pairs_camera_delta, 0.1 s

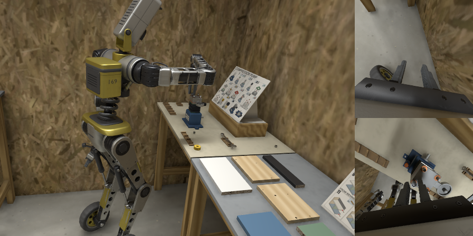R 92 -161 1657, -11 93 36, 88 26 -40, 22. L -622 317 1831, -53 73 43, 21 -38 90, 40. Base. Camera 1448, 11 -92 -36

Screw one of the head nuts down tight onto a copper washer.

R: position x=+0 y=+0 z=+0 rotation rx=+0.3 ry=-2.1 rz=-0.8 | base forward=+0 left=+0 turn_left=+0.0
